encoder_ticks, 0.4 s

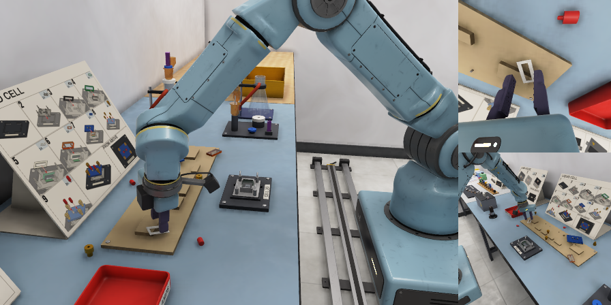R joints -22 43 -3 95 -24 46 -21, 592 168 37, 10 -13 -99, -61 77 -17, 31. Torso joints 461. Base. Camera 382 765 459, 13 -91 -40, -99 -14 1
1793,2537,2018,3134,1779,2570,1811,31,461,0,0,2048

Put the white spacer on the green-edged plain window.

1794,2541,2018,3133,1781,2565,1814,31,461,0,0,2048
